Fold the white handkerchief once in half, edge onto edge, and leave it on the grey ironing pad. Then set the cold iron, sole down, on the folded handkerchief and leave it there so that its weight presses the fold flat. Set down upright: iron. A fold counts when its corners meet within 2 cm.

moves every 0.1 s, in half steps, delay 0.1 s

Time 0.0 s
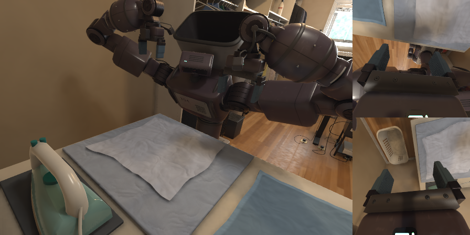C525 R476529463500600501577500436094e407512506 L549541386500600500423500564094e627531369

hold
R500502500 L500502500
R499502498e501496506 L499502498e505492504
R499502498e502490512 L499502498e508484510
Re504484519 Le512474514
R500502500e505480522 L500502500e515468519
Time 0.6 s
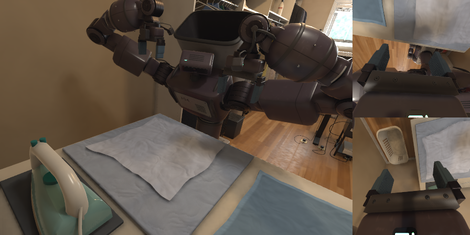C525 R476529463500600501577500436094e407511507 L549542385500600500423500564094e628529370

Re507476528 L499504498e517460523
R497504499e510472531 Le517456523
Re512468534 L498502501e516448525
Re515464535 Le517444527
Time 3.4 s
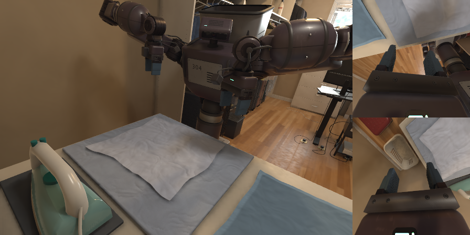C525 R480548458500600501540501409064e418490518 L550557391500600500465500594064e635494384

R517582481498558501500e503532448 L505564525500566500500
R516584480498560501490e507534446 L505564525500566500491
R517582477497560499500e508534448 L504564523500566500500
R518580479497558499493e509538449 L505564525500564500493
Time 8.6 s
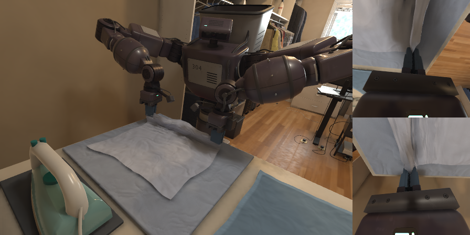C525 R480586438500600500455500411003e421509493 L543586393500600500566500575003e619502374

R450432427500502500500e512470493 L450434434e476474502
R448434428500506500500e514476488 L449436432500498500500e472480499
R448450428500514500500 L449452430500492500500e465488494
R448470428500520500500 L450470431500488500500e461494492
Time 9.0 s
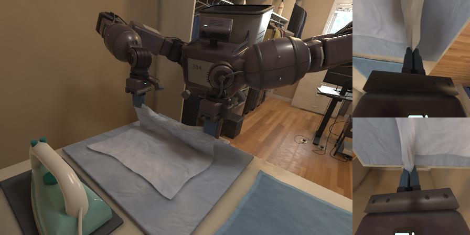C525 R470571423500600501453501411003e423503492 L532571380500600500565500576003e615497374

R457486439500520500500 L460484444500490500500e466502492
R470492459500518500500 L471492461500492500500e474502494
R488496482 L488496482e487498498
hold
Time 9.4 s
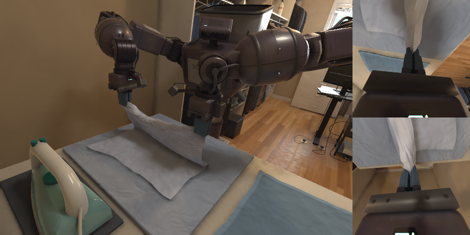C525 R461566410501600501442501419003e426503488 L523567368500600500560499580003e607497373

hold
hold
R500500500
hold
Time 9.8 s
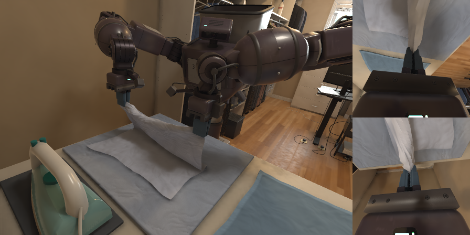C525 R460566409500600501441501419003e426503487 L523567367500600500559500580003e607496373

hold
hold
hold
R490518487501504502500 L489518485500498500500
R476536470501508502500 L478536469500496500500
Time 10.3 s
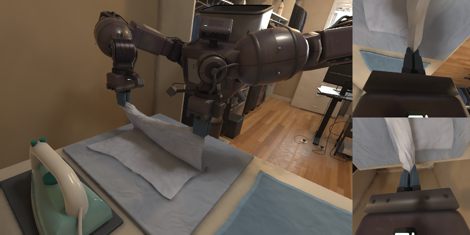C525 R460566409500600501441501419003e426503487 L523567367500600500559500580003e607496373

R464558451500512500500 L468558451500494500500
R454568441500514500500 L460566440500494500500
R452572438500516500500 L458570437500494500500e437540485
R451572436498516501500 L455572436500494500500e434542489
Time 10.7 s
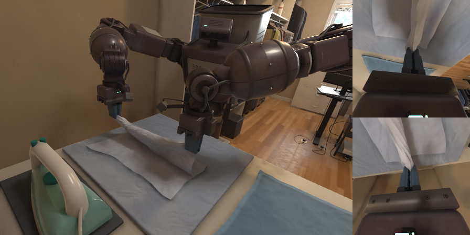C525 R453577400500600501435501424003e428511481 L516577358500600500556500583003e598503370

R453568439498512501500 L456566437498494501500e438544491
R456558446498510501500 L461558442498494501500e443544493
R467540457 L469540453e455534498
R475524468 L477522467
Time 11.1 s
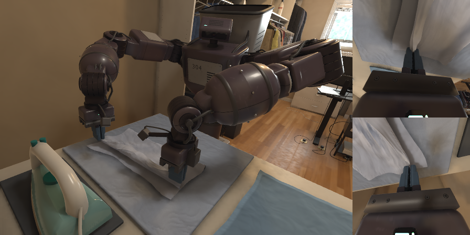C525 R443591388500600501428501431003e435523471 L507592345500600500553499585003e585512368

R487508484 L489506483
hold
hold
L500502500
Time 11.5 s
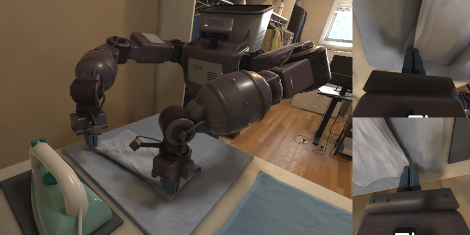C525 R440594383500600500427500431003e438527467 L504594341500600500552500585003e580515368

R500500500
R499500498500500500519 L500500500500500500520
hold
R500500500
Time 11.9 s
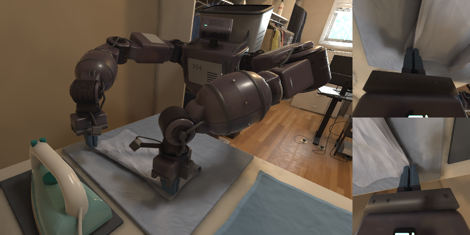C525 R440594383500600500427500431003e439527467 L504595341500600500553500585003e580515368

hold
hold
hold
hold
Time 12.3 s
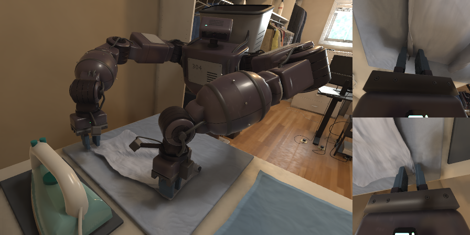C525 R440594383500600500427500431022e438527467 L504595341500600500553500585023e580515368

R495502496 L497502495
R491504491 L493504488
R488506486 L489506483
R484506484 L488506482
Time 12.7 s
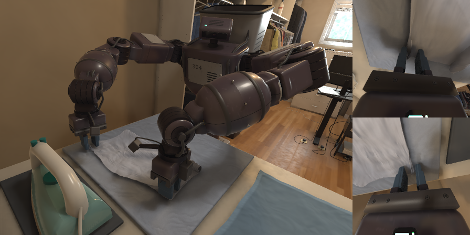C525 R439595382500600500427500431022e439527466 L503595340500600500553500585023e579516368

R482504485 L489502481
R486504487 L491502484
R491508491 L493506488
R497512495 L496512493
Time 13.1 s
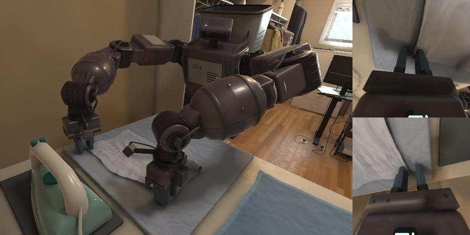C525 R435596379500600500427500431022e443530463 L501596336500600500552500585023e576518368

hold
R499500498 L499498498
R500484500 L500482500
R501462502 L501460502
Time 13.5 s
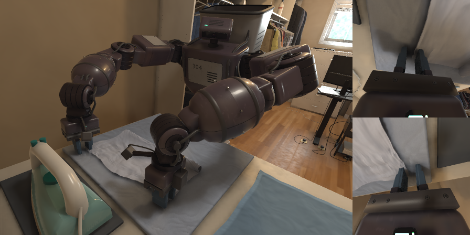C525 R435596379500600501427500431022e444531462 L501597335500600500552500585023e575519368

R507440508494500506500 L506440510494500506500e528454501
R518430515487500514500 L513430520483500511500e548438503
R519436517485500518500 L515438523481500511500
R517450514486500512500 L511452519484500509500
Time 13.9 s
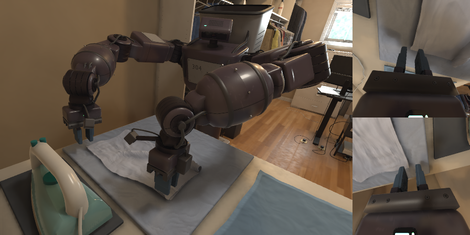C525 R437586380495600496427494431022e439522467 L502586337496600495552507585023e581511369

R509476509492500507500 L506476510491500505500
hold
hold
hold
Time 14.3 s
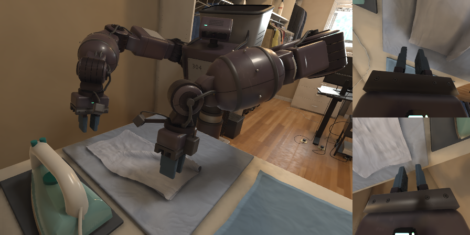C525 R439579382489599490428485432022e435515471 L503580340492599487552515584023e587506369

hold
L500500500
L500502500
R499502498
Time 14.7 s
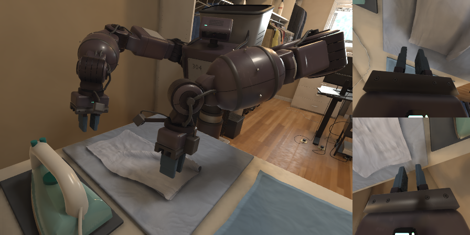C525 R439579382489599490428485432022e435515471 L503579340492599487552515584023e587506369

hold
hold
hold
R500498500 L500498500
R501494502e494494501 L500494500e505500497
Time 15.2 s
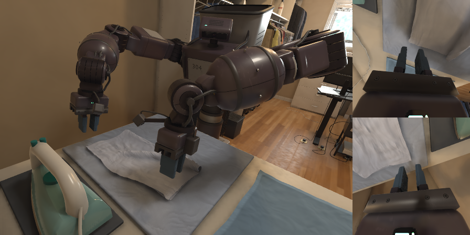C525 R439579382489599490428485432022e435515471 L503579340492599487552515584023e587506369

Re484498500 L500494500498500501500e507506492
R500500500e476508497 L500500500e511514487
Re471512498 L499502498e512520484
R499498498e471512498 L500500500e512520484
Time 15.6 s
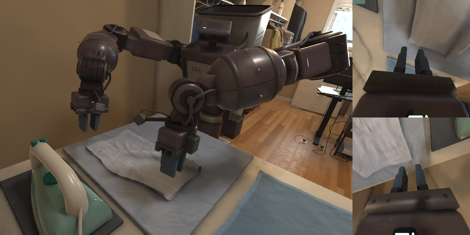C525 R439579382489599490428485432022e433516471 L503579340491599486552516584023e588507368

R500498500e476510497 L503498501e510518485
R500502500e485510497 L500502500502500499500e506514490
R500502500 L500502500
hold
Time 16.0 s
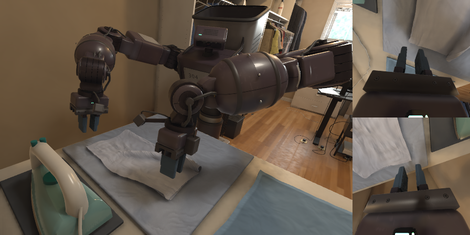C525 R439579382489599490428485432022e427518471 L503579339492599487552516584023e590511364

L501498502
hold
hold
R499490507500500500506 L493482504497502502508
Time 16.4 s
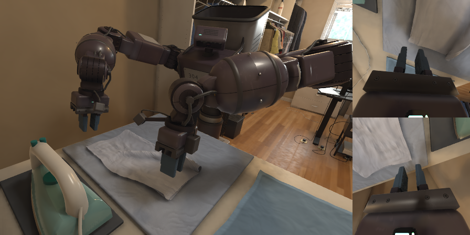C525 R439579382489599490428485432022e428518471 L503579340492599487552515584023e590511365

R502470520500500500516 L488454511494504506523
R503454530 L481430515490506508500
R503452535500500500525 L472424516488506507537
R503446542 L456422511485508511500e485466511
